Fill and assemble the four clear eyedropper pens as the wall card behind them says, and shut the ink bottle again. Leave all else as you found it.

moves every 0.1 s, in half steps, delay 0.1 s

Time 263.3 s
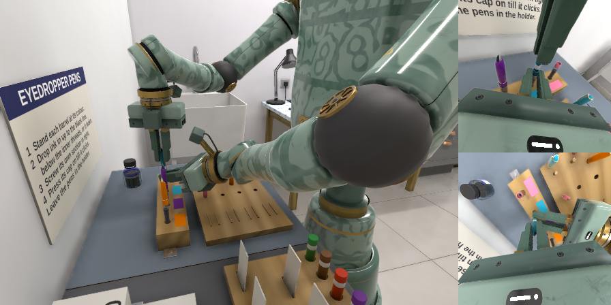C523 R461562381500600500600500494009e494522444 L460573380412534534536500593011e531519303

R500506500
R500508500
R502506500
R502504500
hold
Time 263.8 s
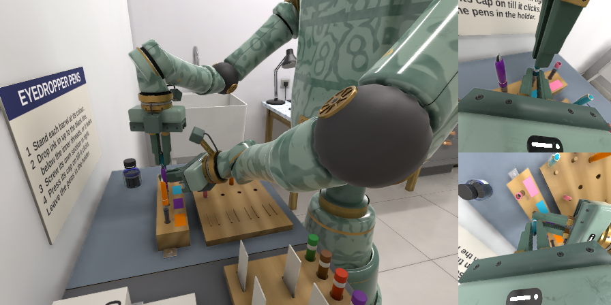C523 R461563381500600500600500494009e495522444 L460573380412534534536500593011e531519303

hold
R500500500500550500500e504504498
R500500500500600500500
R500500500500616500500
R500500500500616502500e502502500
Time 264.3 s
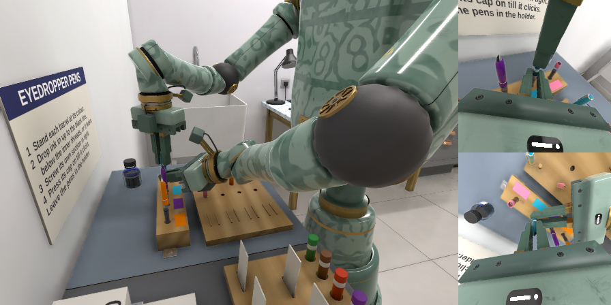C523 R462563381500600500580500439009e495522444 L460573380412534534536500593011e531519303

R500500500500618502500
R500500500500618502500
R500500502500618502500
R498500502498618502500e504504500
R498500502500618500500
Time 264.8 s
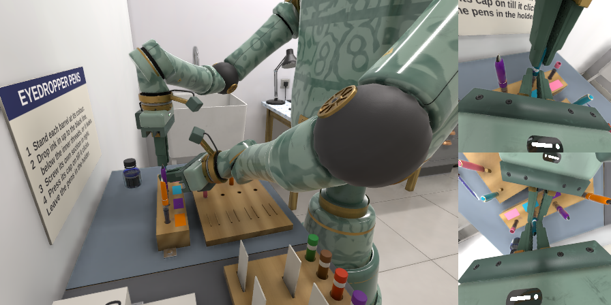C523 R462563381500600500480499402009e495523444 L460573380412534534536500593011e531519303

R500500502500618500500
R500500502500618502500
R500500502500618502500e502504500
R500500502500618500500
R500500502500618500500
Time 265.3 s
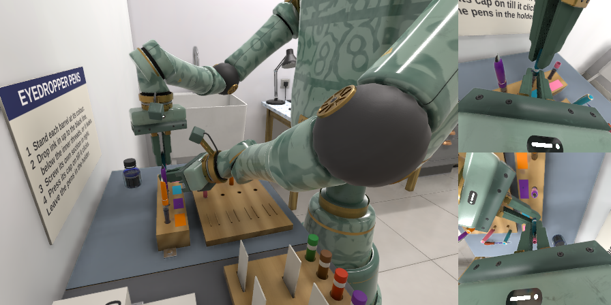C523 R461563381500600499403500475009e495523444 L460573380412534534536501593011e531519303

R500500502500618500500e502502500
R500500502500618500500
R502500502500618500500
R502500502500618500500
R502500502500616500500e502502498 L500500498500498498500
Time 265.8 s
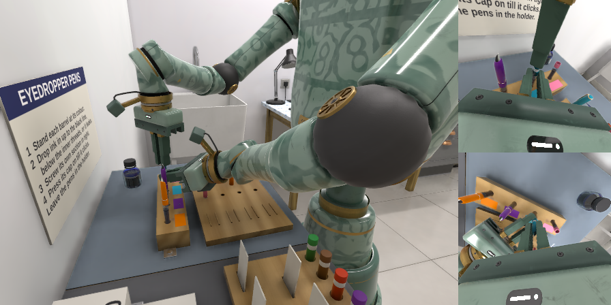C523 R461563381500600500436500577009e495523444 L460573380412534534536501593011e531519303

R502500502500616500500
R502500500500618500500
R502500500500618500500e502502498
R502500500500618500500
R502500500500608500500
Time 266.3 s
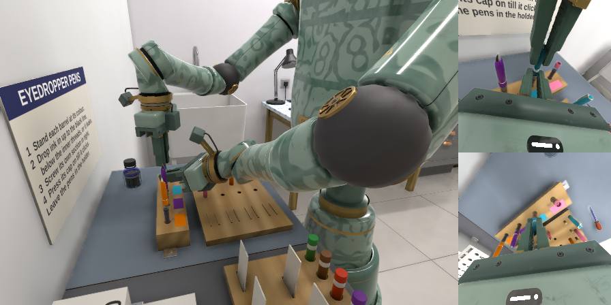C523 R461564381500600500540500591009e496523443 L460573380412534533535500593011e531519303

R502500500500568500500
R502500500500526502500
hold
hold
R502500500500450498510
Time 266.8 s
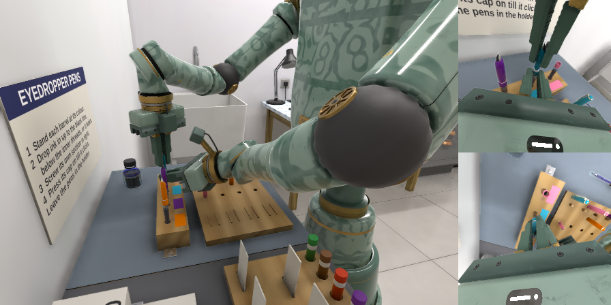C523 R461564381499600500566501575009e495523444 L460573380412534533535500594011e531519303

R502500500500400498508e502502498
R502500500500382500500
R500498500500380500500
R500498500502382500500
R500498500500382500500e502502498
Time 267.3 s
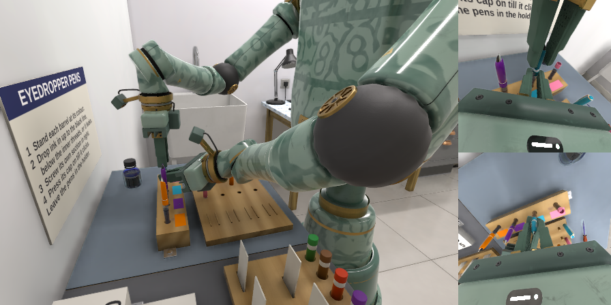C523 R462564381500600500468500595017e495523444 L460573380412534533535500594011e531519303

R500498500500384500500
R502500500500382500500
R500500500500382500500
R500498500500380500500e502502498
R500498500500382500500
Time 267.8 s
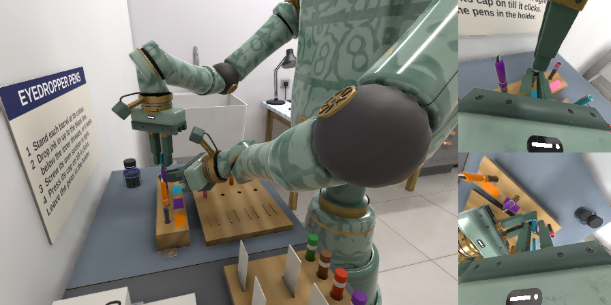C523 R461563381500600500401500513017e495523444 L460573380412534533535500594011e531519303

R502500500502382500500
R500500502502382500500
R500498502500384500500e502504500
R500498500500384500500
R502500498500382500500
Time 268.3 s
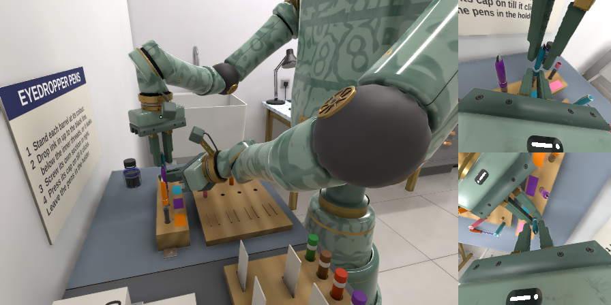C523 R461563381500600500444500417017e495523444 L460573380412534533535500594011e531519303

R502500500500380500500
R500498502500382500500e504502500
R500498500500382500500
R502500498500384500500
R500500500500384500500
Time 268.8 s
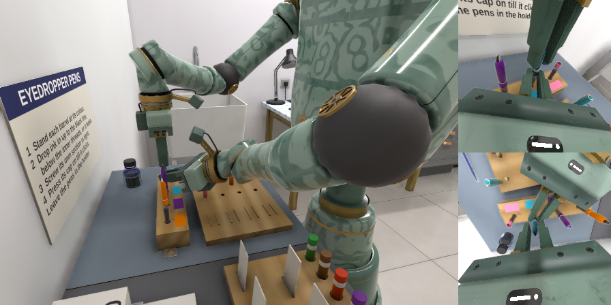C523 R462563381500600500551500414017e495523444 L460573380412534533535500594011e531519303

R500498502500382500500e502502500
R500498500500382500500
R502500500500390500500
R500500500500432500500
hold
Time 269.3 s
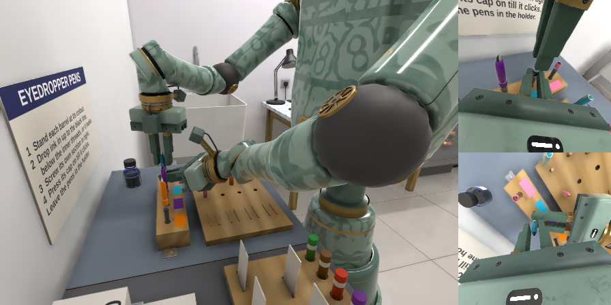C523 R461563381500600500600500493017e495523444 L460573380412534533535500594011e531519303

hold
R502498500500500500500
R502498500500508500483
R500500500500550500500
R500500500500594500500e502504496
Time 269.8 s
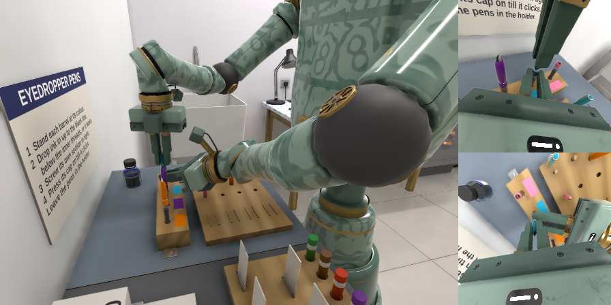C523 R461563381500600500598500479009e495522444 L460573380412534533535500594011e531519303

R500500500500614500500
R500500502500618502500
R500500502500618502500e502502500
R500502502500620500500
R500502502502618500500
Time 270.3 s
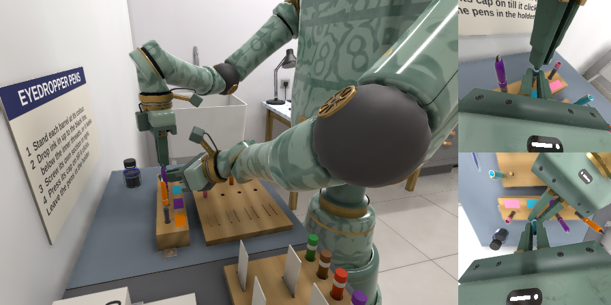C523 R462563381500600499524499403009e495523444 L460573380412534533535500594011e531519303

R500502502502618502500
R500502504500618502500e502504500
R500502504500618500500
R500502504502618500500
R500502504502618500500e500500498
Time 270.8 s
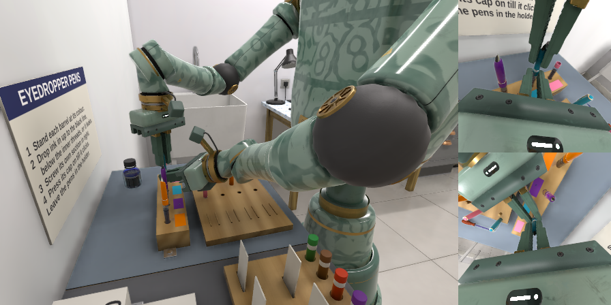C523 R462563381500600499424499435009e495523444 L460573380412534533536501593011e531519303

R500502504502620500500
R502502504502620500500
R502502504500616500500e502502500
R502502504500618500500
R502502504502618500500
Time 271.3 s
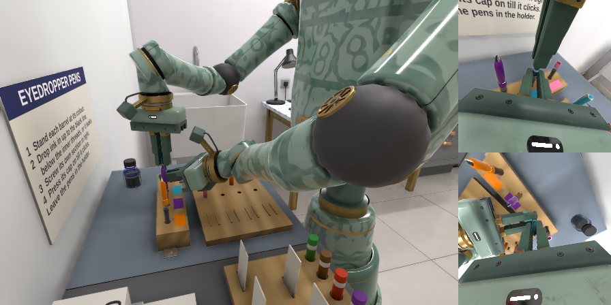C523 R461563381499600499409500540009e496523444 L460573380412534533536501593011e531519304

R502502502502618498500
R502502502500620498500e502502498
R504502502500618500500
R504502502500618500500
R504502500500618500500
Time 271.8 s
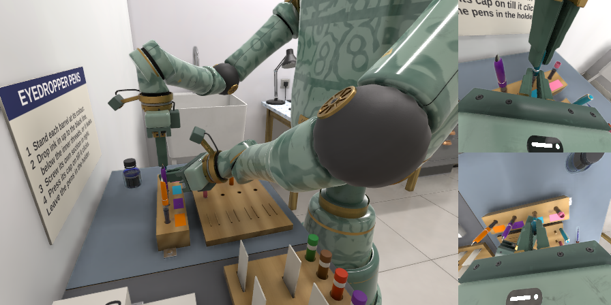C523 R461564381499600499497501600009e495523444 L460573380412534533536501593011e531519304

R502502500500618498500e502504496
R502502500500610498500
R504502500500568500500
hold
hold
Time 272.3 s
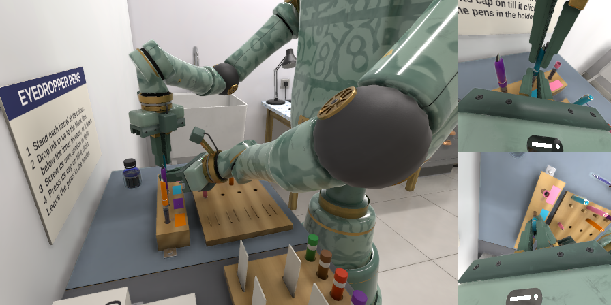C523 R461564381499600500566501575009e495523444 L460573380412534533536500593011e531519303

hold
R500500500500500500500
hold
hold
hold
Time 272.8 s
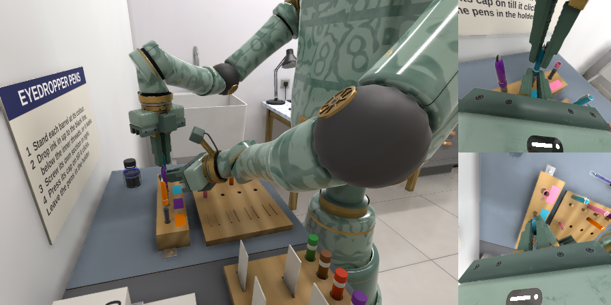C523 R461564381500600499566501575009e495523444 L460573380412534533535500594011e531519303

R502500500500450500510
R504502500502400500508
R502502500502382500500
R500500500500382500500e502502498
R500498500500382498500
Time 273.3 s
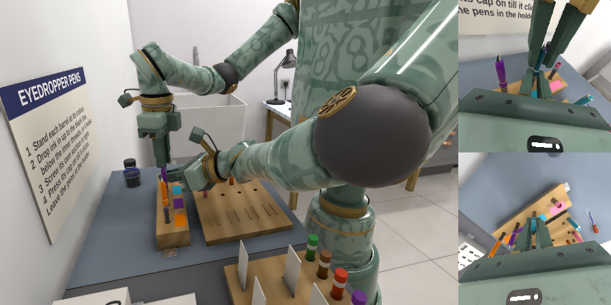C523 R461564381500600500491500600017e495523444 L460573380412534533535500594011e531519303

R502498500500382498500
R500500500500382500500e502502498
R500500500500382500500
R502500500500382500500
R500500500500384500500
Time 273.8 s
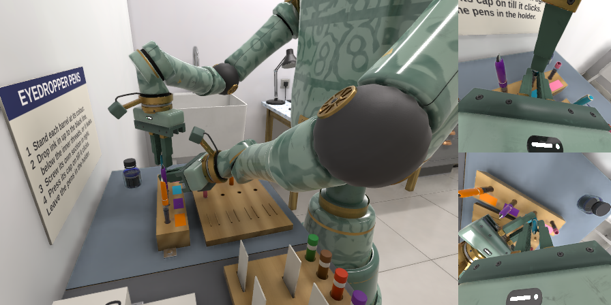C523 R462564381500600500406500535017e495523444 L460573380412534533535500594011e531519303

R500500500500382500500e502502496
R500500500500382500500
R502498500500382500500
R500498500502382500500e500502500
R500500500500382500500
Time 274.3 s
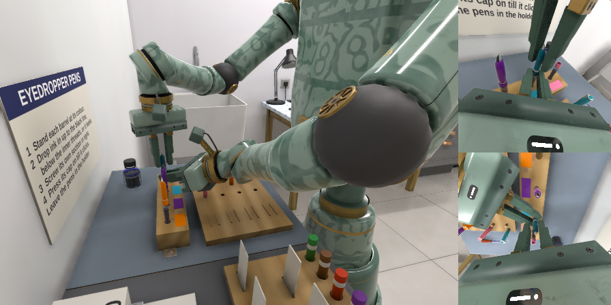C523 R462564381500600500428500431017e495523444 L460573380412534533535500594011e531519303

R500500500500382500500
R500498502500382500500
R502500500500382500500e504502498
R502500500500382500500
R502500500500382500500
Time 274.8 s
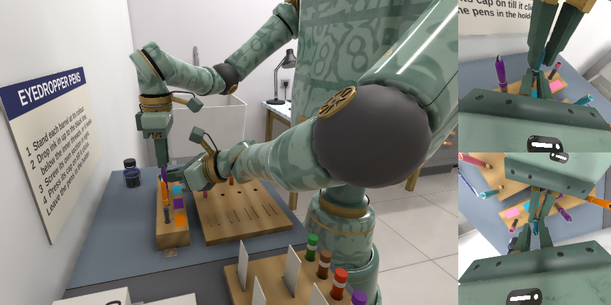C523 R462564381500600500530500405017e495523444 L460573380412534533535500594011e531519303

R500500500500382500500
R500500500500382500500e502502498
R500500500500380500500
R500500500500390500500
R500498500500432500500
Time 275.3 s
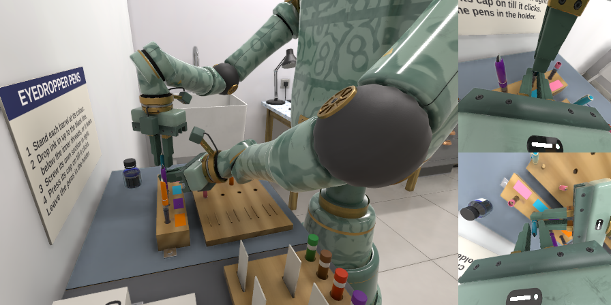C523 R462564381500600500599500484017e495523444 L460573380412534533535500594011e531519303

R500498500500478500500
hold
hold
R502500500500550500483e504504496
R500500500500600500500
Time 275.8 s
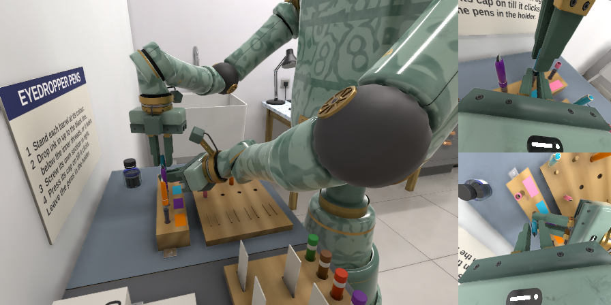C523 R461564381500600500598500479010e495523444 L460573380412534533535500594011e531519303

R500500500500616500500
R500500500500618500500
R500500500500618502500e502504498
R500500502500618502500
R498500502500618502500
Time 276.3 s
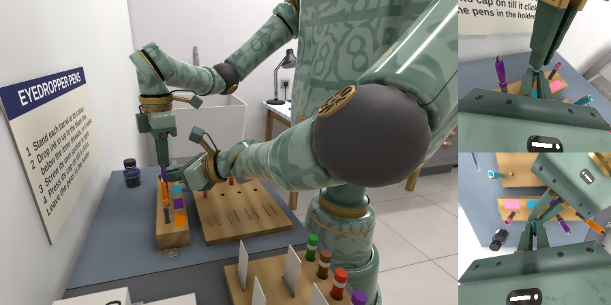C523 R462564381500600500525500403009e495523444 L460573380412534533535500594011e531519303

R498500502500618500500e502500496
R498500502502618500500
R498500502502618502500
R498502504502618502500
R498502504500618502500e502504500
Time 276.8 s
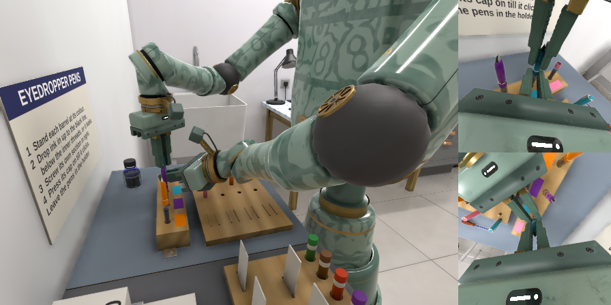C523 R461564381500600500424500435009e495523444 L460573380412534533536500593011e531519304

R500502506500618500500
R500502504502618500500
R500502504502618500500
R500502504502620500500e504504498
R502502504502618500500
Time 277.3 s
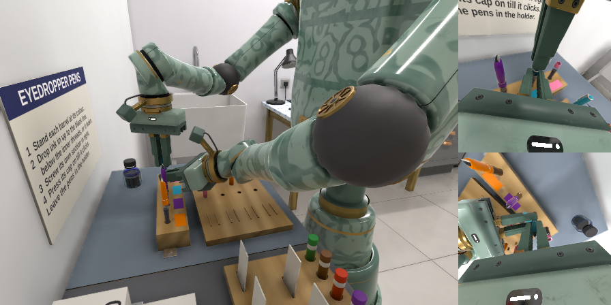C523 R461564381500600499409500540009e496523443 L460573380412534533536501593011e531519304

R502502504502618500500
R502502504500616500500
R502502504500618500500e504504500
R504502504502618500500
R504502502502618500500
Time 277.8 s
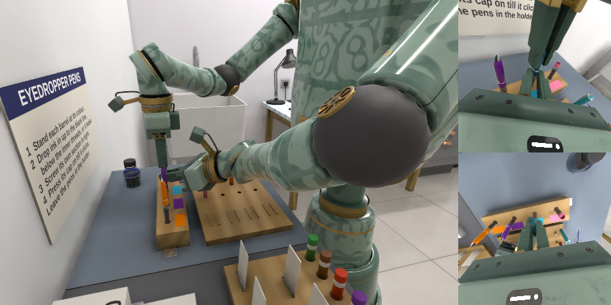C523 R461565381499600499496501600009e496524443 L460573380412534533536501593011e531519304

R504502502500620498500
R504502502500608498500e504506498
R504502500500566500500
R504502500500524500500
hold
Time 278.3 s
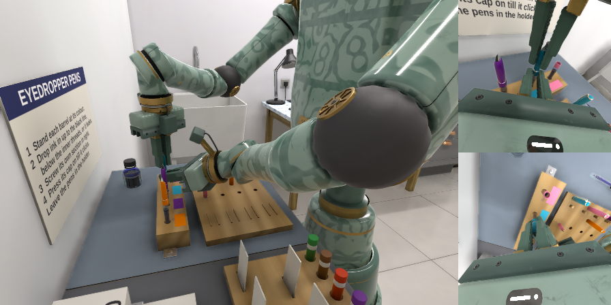C523 R461565381499600499566501575009e497525443 L460573380412534533536500593011e531520303

hold
R500500500500500500500
hold
hold
hold
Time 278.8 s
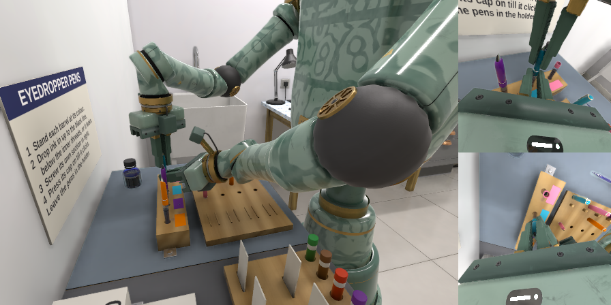C523 R461565381500600499567501574009e497525443 L460573380412534533535500593011e531519303

R502500500502448500510
R504502502502398500508
R502500502500382500500
R500498500500382498500e500500498
R500498500500382498500
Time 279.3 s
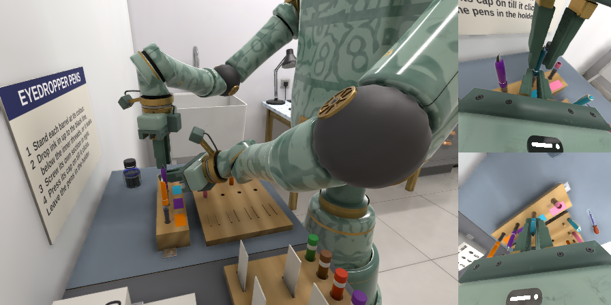C523 R462565382500600500491500600017e496524444 L460573380412534533535500594011e531519303

R502500500500382500500
R500498500500382500500
R500498500500380500500e500500498
R500500500500384500500
R502500500500382500500
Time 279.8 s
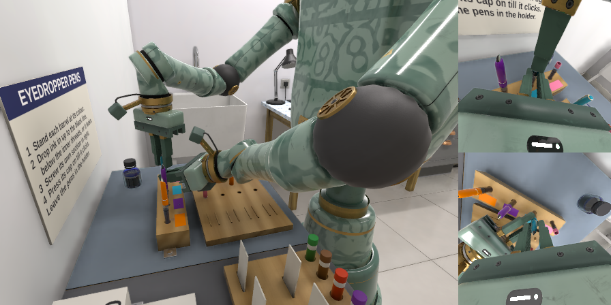C523 R462565382500600500406500535017e496524444 L460573380412534533535500594011e531519303

R500498500500382500500
R500500500500382500500e502500498
R500500500500380500500
R500500500500382500500
R500498500500382500500e500502500
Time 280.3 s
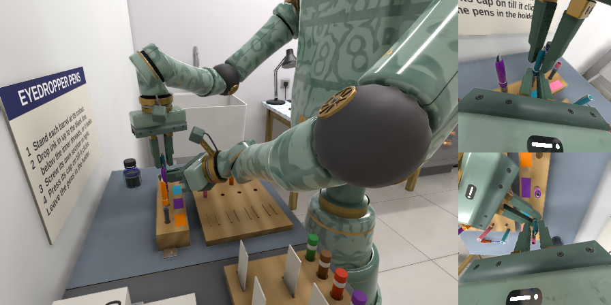C523 R461565382500600500428500431017e495523444 L460573380412534533535500594011e531519303

R500498500500382500500
R502500500500384500500
R500498500500382500500
R500498500500384500500e502502498
R500500500500382500500
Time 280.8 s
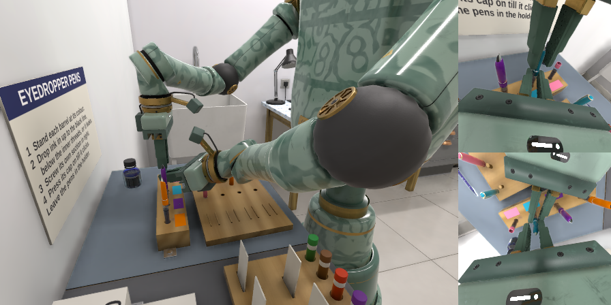C523 R461565382500600500531500405017e495523444 L460573380412534533535500594011e531519303

R502500500500382500500
R500498500500384500500
R500498500500384500500e502500500
R502500500500390500500
R502500500500430500500
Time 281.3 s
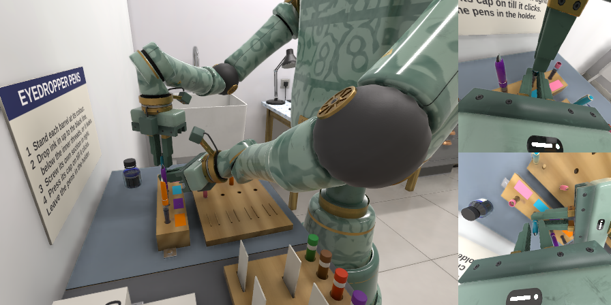C523 R462565381500600500599500484017e495523444 L460573380412534533535500594011e531519303

hold
hold
hold
R500500500500550500483
R500500500500600500500e502502496
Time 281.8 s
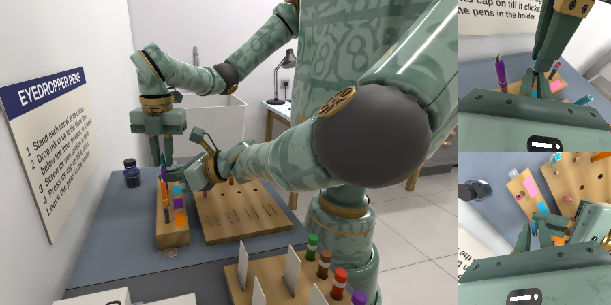C523 R461565382500600500598500479017e495523444 L460573380412534533535500594011e531519303

R502500500500616500500
R500500500500616500500
R500500500500618500500
R498500500500620502500e502504496
R498500500500620502500
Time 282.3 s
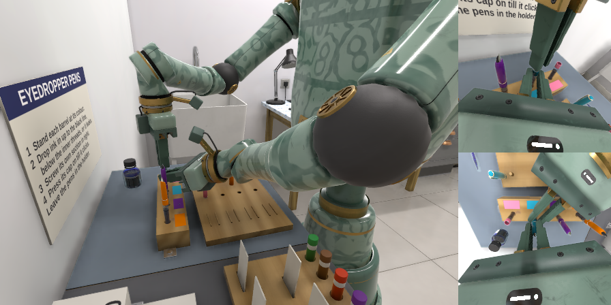C523 R462565381500600500525500403009e495523444 L459573380412535533535500594011e531519303

R498500502500618502500
R498500502500616502500
R498500502502618502500e502502496
R498500502502620500500
R498500502500620500500
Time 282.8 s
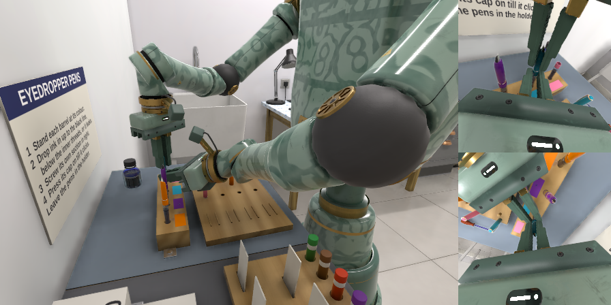C523 R462565381501600500423501436009e496523443 L460573380412534533535501593011e531519303

R498500504502616502500e502502500
R498500504502618502500
R498500504502618502500
R500500504502618500500e504502500
R500500504500616500500
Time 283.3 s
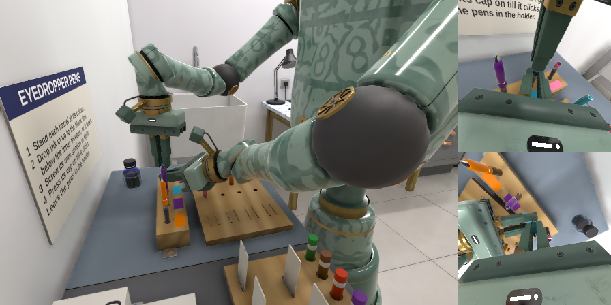C523 R461565381501600500409501541009e496524443 L460573380412534533536501593011e531519303

R502500504502618500500
R502500504502618500500
R502500504502618500500e504504500
R502500504500618500500
R504500502500616500500
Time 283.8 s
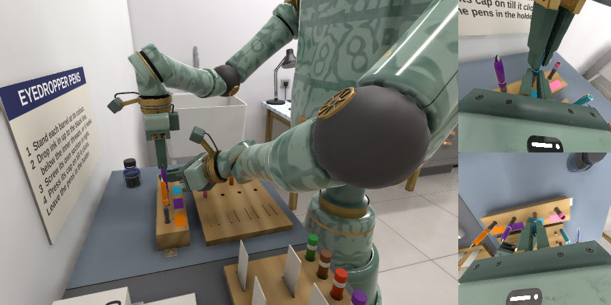C523 R461565381500600499497501600009e497524443 L460573380412534533536501593011e531520303

R504500502502618500500e504504496
R504500502502610500500
R504500500500568500500
hold
hold
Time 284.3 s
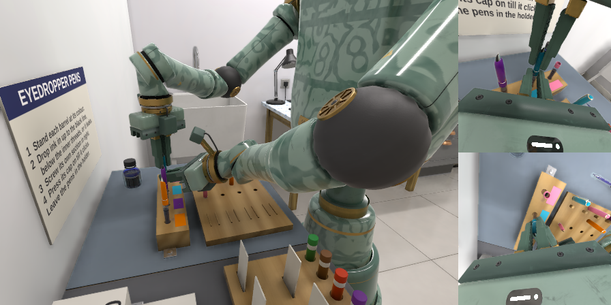C523 R461565382500600499566501575009e497525443 L460573380412534533536501593011e531520303

hold
R502500500500450498510
R502500502500400498508
R502500500500382500500e500500500
R502500500500382500500
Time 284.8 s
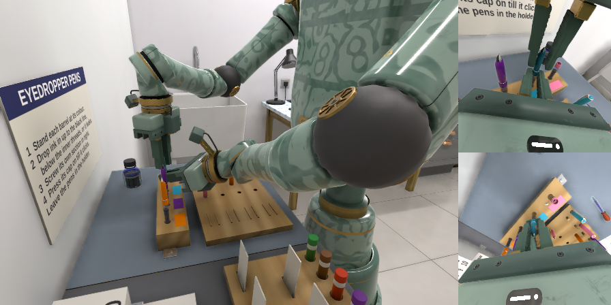C523 R461565382500600499513501599017e497525443 L460573380412534533535500594011e531519303

R502500500502382500500
R500498500500380500500
R500498500500382500500e500498498
R500500500500384500500
R500500500500382500500
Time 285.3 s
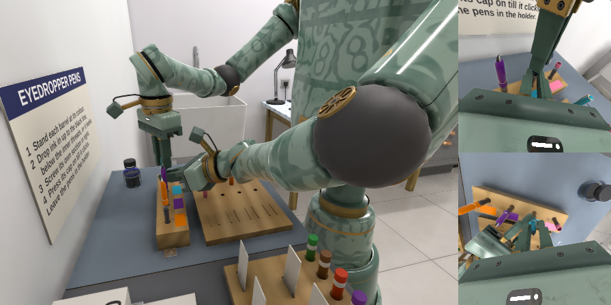C523 R461565382500600500417500555017e496524443 L460573380412534533535500594011e531519303

R500498500500382500500e498500498
R500498500500384500500
R502500500502384500500
R500500500502382500500
R500500500500382498500e500500498
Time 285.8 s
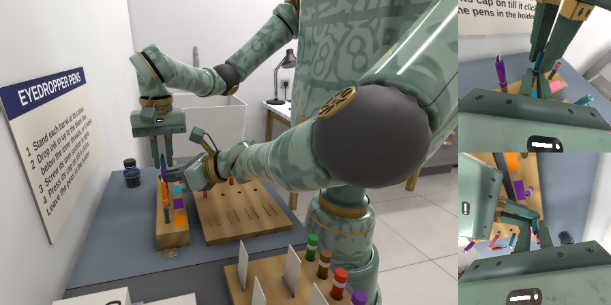C523 R461565382500600501414500449017e495523444 L460573380412534533535500594011e531519303

R500498500500382498500
R500498500500380500500
R500500500500380500500
R502500500500384500500e502504500
R500500500500382500500
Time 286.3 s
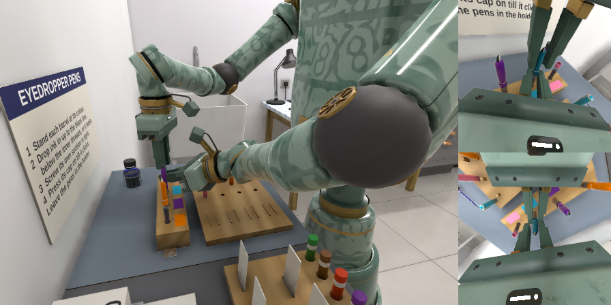C523 R461565382500600501509501400017e495523444 L460573380412534533535500594011e531519303

R500500500500382500500
R500498500500382498500
R502498500500384498500e502500500
R502500500500382500500
R502500500500390500500
